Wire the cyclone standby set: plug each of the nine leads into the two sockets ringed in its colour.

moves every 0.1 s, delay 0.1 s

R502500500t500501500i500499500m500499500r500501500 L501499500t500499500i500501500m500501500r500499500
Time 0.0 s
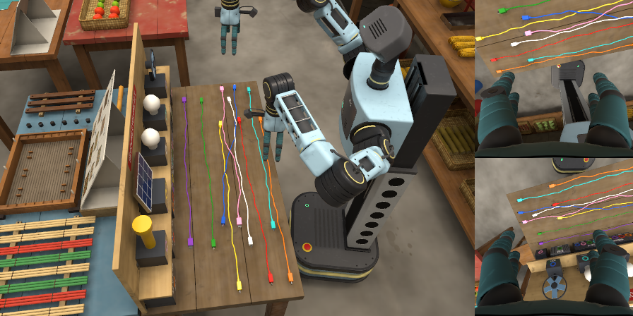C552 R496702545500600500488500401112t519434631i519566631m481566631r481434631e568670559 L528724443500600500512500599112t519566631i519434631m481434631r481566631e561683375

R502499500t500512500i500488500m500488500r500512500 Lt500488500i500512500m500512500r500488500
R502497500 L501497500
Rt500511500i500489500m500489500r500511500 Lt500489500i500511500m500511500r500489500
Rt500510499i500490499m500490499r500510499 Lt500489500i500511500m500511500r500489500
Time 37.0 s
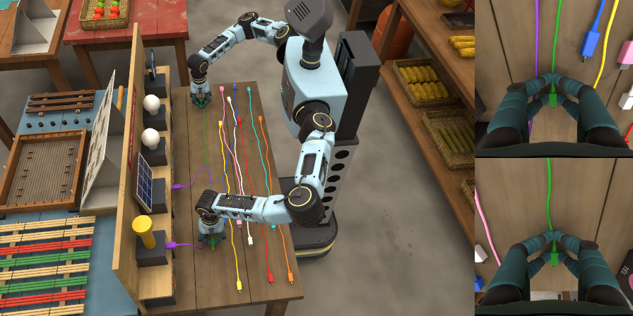C552 R461802568499600500401499490000t519494631i519506632m481512631r481489630e517736619 L478802400500600500600500510000t519502630i519493631m481487630r481510630e545716379

R501487500500485500500 L506474512500511500500
R501483499500480500500 L510462522500516500500
R502482497500478500500 L516458533500520500500
R502482495500477500500 L518457542500522500500
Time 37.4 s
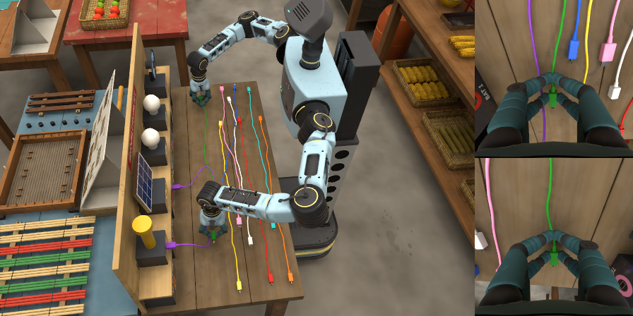C552 R461798568499600500404499473000t519494631i519506632m481512631r481489630e517735620 L480793405500600500600500497000t519502630i519493631m481487630r481510630e548715378

R501483493500478500500t500534473 L519460548500524499500
R501485491501478500500 L518464552500525499500
R501486488500478500500 L517467556500525499500
R502488486500478500500 L515472559500524499500
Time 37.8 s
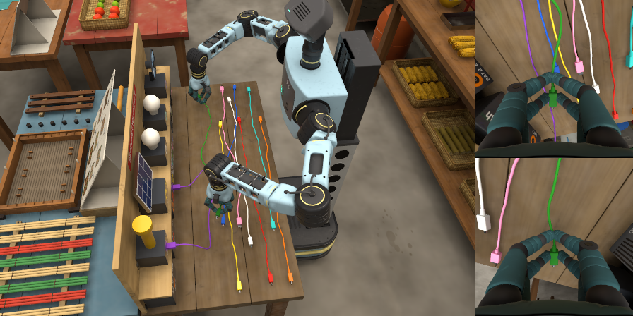C552 R461793565499600500414500448000t519494631i519505632m481512631r481489630e516733619 L486780421500600499595500469000t519502630i519493631m481487630r481510630e549713378

R502490485500478500500 L511476562501524499500
R501493484500478500500 L505484564501524499500
R501495483500478500500 L498491565501525499500e445480525
R500497483500478500500 L489501565501525500500e439482534
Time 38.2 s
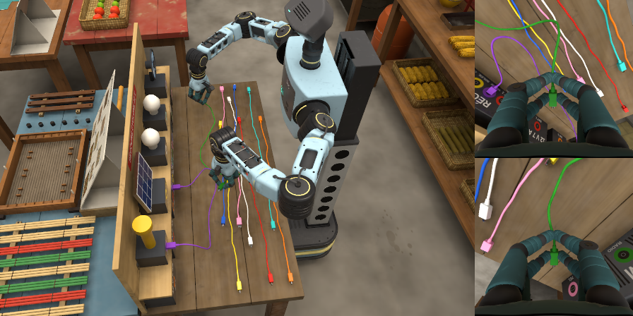C552 R461789560499600500431500428000t519494631i519505632m481512631r481489630e513734617 L490772442500600499583499444000t519502630i519493631m481487630r481510630e539709381

R499498483500478500500 L482508563501525500500
R498500483500478500500i500454452 L476516560501524500500
R497503483500478500500 L471521556501524500500
R496504483500478500500 L468526553501524500500
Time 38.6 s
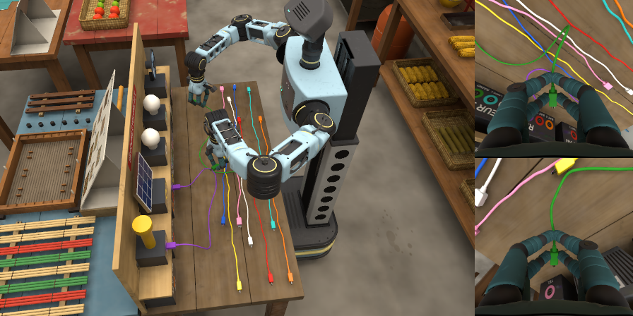C552 R460789554500600500452500412000t519495630i519505632m481512631r481489630e510735614 L483775463501600498563498422000t519502630i519493631m481487630r481510630e518704394

R494505484500478500500 L466529550502525500500e458513550
R493506485500478500500 L464530549502525501500
R491506486500478501500 L463529547502524501500
R489506488500478501500 L463527542501523501500
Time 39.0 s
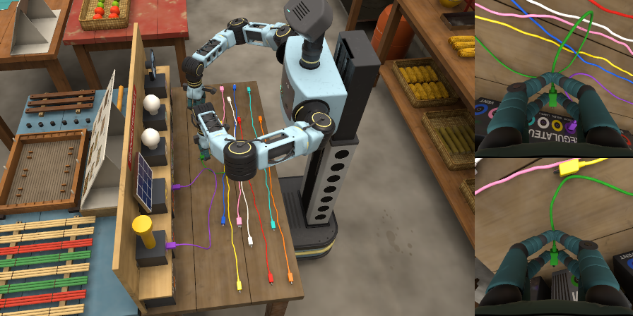C552 R458791549500600500477500403000t519495630i519505632m481512631r481489630e506737609 L472785480501600499538499408000t519502630i519493631m481487630r481510630e503707411

R487506490500478501500 L465524535501521501500
R486505492500478500500 L468518523501517502500
R487504495500480500500 L473513513501513502500
R491501497500487500500 L482507504
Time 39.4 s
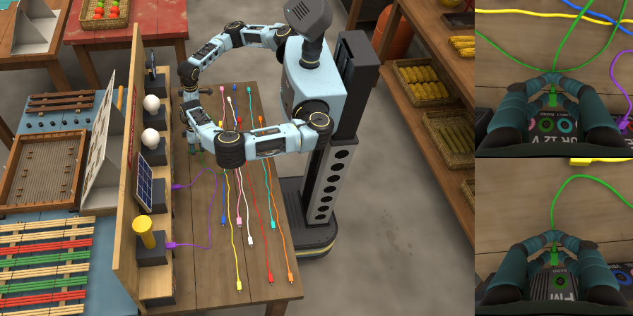C552 R453794546500600500503500400000t519495630i519505632m481512631r481489630e502738605 L460793491501600499516499401000t519502630i519493631m481487630r481510630e496714427

R496500498
R500499499500498501500 L498500500
hold
hold
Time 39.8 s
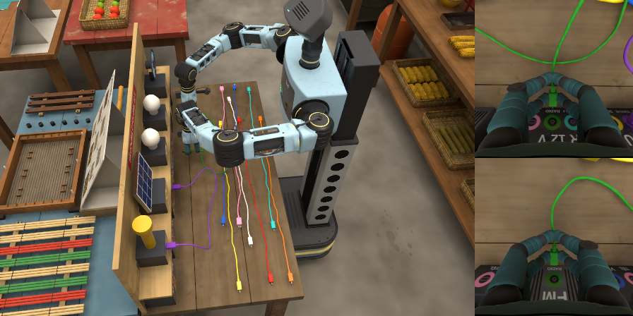C552 R451794545500600500512500401000t519495630i519505632m481512631r481489630e501738604 L456794492500600500511500401000t519502630i519493631m481487630r481510630e495716430

hold
R491500498 L491501498
R482501496e489497487 L481502497501501500500
R478501496 L477502497
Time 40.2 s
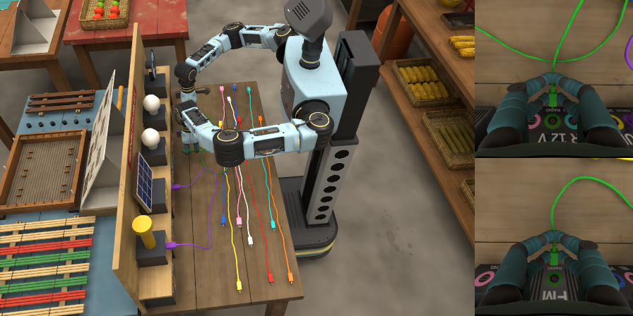C552 R450794545499600500512500401000t519495630i519505632m481512631r481489630e501738604 L455794492500600500511500401000t519502630i519493631m481487630r481510630e495717430

R481500496 L480501497
R486499498500501500500 L487499498
R490498498 L491498498
R491499499 L492499499
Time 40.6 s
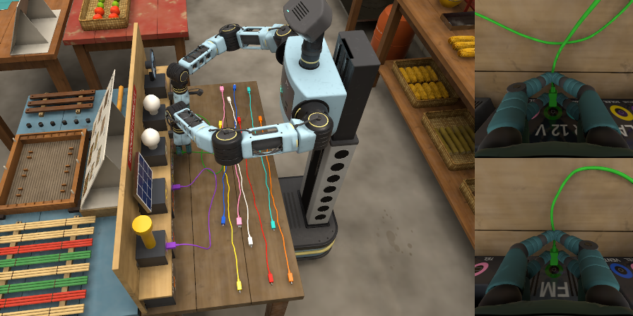C552 R443794544500600500512500401000t519495630i519505632m481512631r481489630e497737599 L448795491501600500510500401000t519502630i519493631m481487630r481510630e494719433

R491499498 L490500498
R489500498 L489500498500500501500e498499510
R488500498 L487500498e499500509
R487500498 L487500498
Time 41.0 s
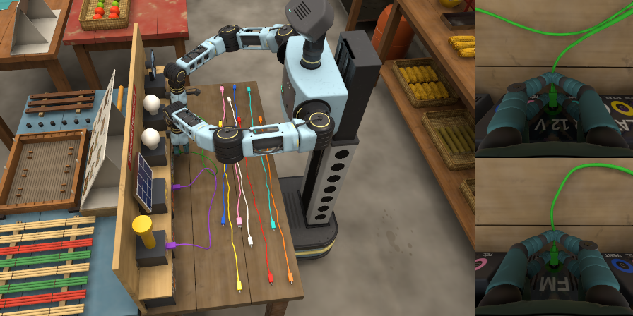C552 R441794544500600500512500401000t519495630i519505632m481512631r481489630e496737597 L446794491500600500510500401000t519502630i519493631m481487630r481510630e494719435

R487501499 L487501498
hold
R492500499500500501500
hold
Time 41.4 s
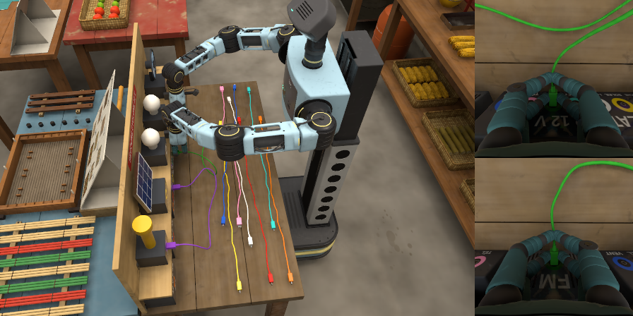C552 R439794544501600500512500401000t519495630i519505632m481512631r481489630e495737595 L444794491500600500510500401000t519502630i519493631m481487630r481510631e494719437

hold
R497500500t499530478i500457458m500456463r500543464 L496502499t500471477i500543461m500543465r500457463
R501500500t499513491i500475481m500472483r500526484 L500502500t500488490i500525482m500527484r500474483
R501500500t500492499i500504497m500498497r500501498 L501502500500500500500t500510499i500498497m500502498r500500498
Rt500485501i500516500m500508500r500491501 Lt500518501i500486500m500492501r500510500
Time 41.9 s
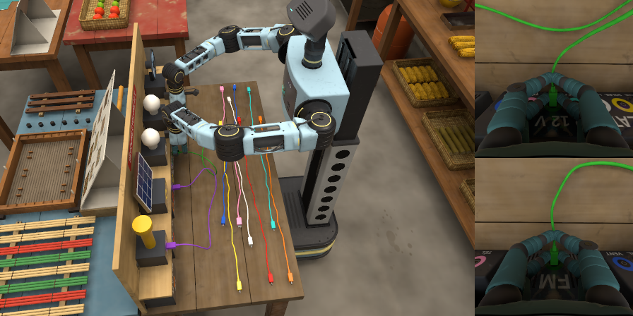C552 R440794544500600500512500401000t519495630i519505631m481512631r481489630e495737595 L444794491500600500510500401000t519503630i519493631m481487630r481510631e494719437

R500500500t500484501i500519500m500510500r500490500 Lt500519502i500483501m500491501r500511501
R502498500500501500500t500488502i500519501m500509501r500490501 L502499499500499500500t500513502i500482502m500491501r500511501
R509490502500507500500t500496501i500507501m500505501r500495501 L509489497500494500500t500504501i500493501m500496501r500505501
R516480504500514500500i500501500m500501500r500499500 L517478494500489500500i500499500m500499500r500501500
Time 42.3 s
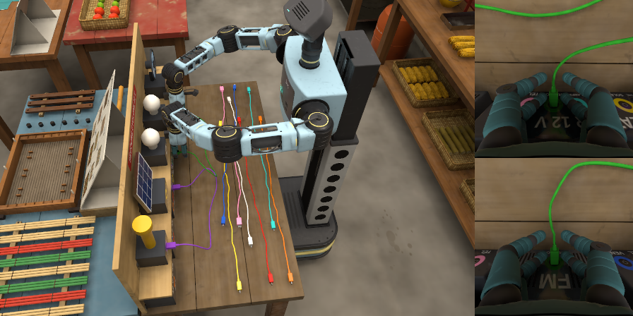C552 R439794544500600500511500401025t519479631i519521631m481520631r481480631e495737596 L444795491499600500511500401025t519521631i519480631m481480631r481520631e494719436

R520473507500520500500i500497500m500499500r500501500 L524468488500483500500i500502500m500501500
R522471511500522500500t500501500 L528464481500479499500t500499500e510475467
R521472515500523500500 L529464473500477499500r500499500
R521474518500523500500 L529467467500476499500
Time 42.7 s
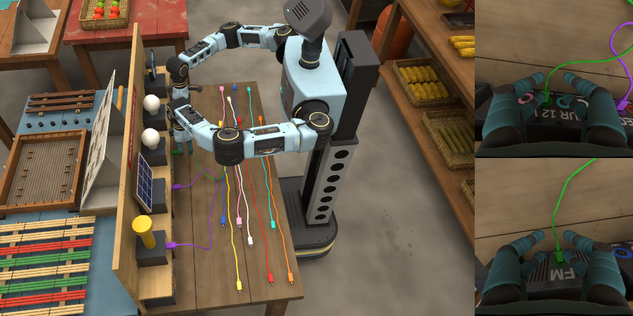C552 R445787546500600500492500400026t519479631i519521631m481521631r481479631e498735601 L450786488499600500527500404027t519521631i519478631m481479631r481522631e496713428

R521477522500523499500 L529472462500476499500
R522480524500523499500 L529476459500476499500
R523484527500523499500 L530481457500476499500e527487459
R524488528501523499500 L531485456500476499500
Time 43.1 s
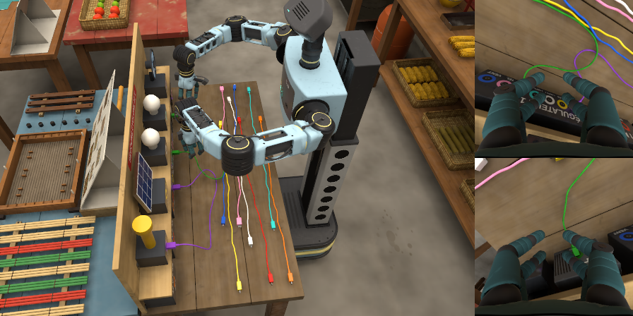C552 R452779553499600500466499406025t519479631i519521631m481521631r481479631e504732609 L460776476499600500553501415026t519521631i519479631m481479631r481521631e502706413

R525491528501523499500 L532490456500476499500
R526494528500523499500 L533494456500477499500
R527497528500523500500 L533499455500477499500
R527499528500523500500 L534502455500476499500
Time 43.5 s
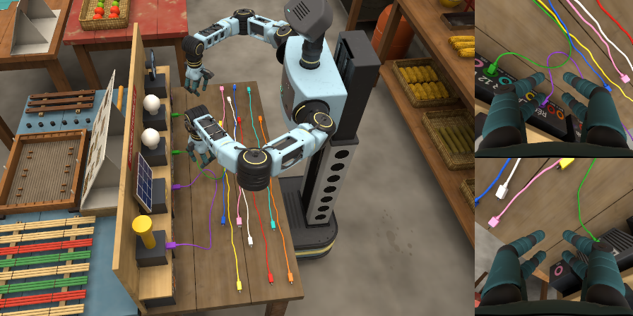C552 R460775562500600500441500419025t519479631i519521631m481521631r481479631e512729618 L470771461499600501574501433026t519521631i519479631m481479631r481521631e514703398

R527501528500523499500 L534505456500476499500
R526503528500523499500 L535507457499476499500e546507471
R526505527500523499500 L535510458499476499500
R526507527500523500500 L535512459499476499500
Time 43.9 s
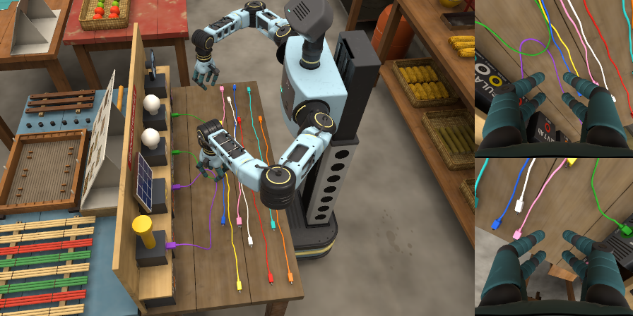C552 R469775572500600500421500438025t519479631i519521631m481521631r481479631e524725625 L480773446499600501590501456026t519521631i519479631m481479631r481521631e529706386

R526510527500523500500 L535515460500476499500
R525513526501523499500 L535518461500476499500
R523517524501523499500 L533523465500477499500
R521521522500522499500 L530526470499478499500
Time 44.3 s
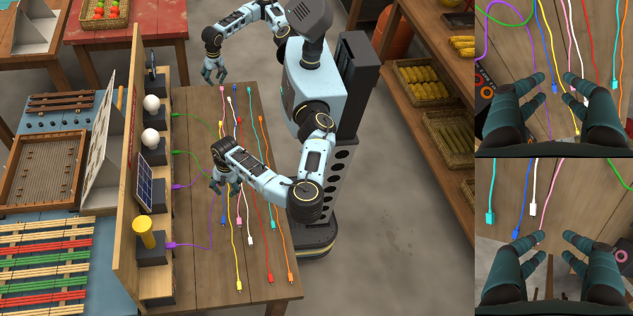C552 R478779581499600500408499462025t519479631i519521631m481521631r481479631e537719630 L492777432499600501598501483026t519521631i519479631m481479631r481521631e547712379

R516523517500521500500 L523527478499482499500
R511523512500518500500 L515525486499485499500
R506516506 L508517493
R502508503500505500500
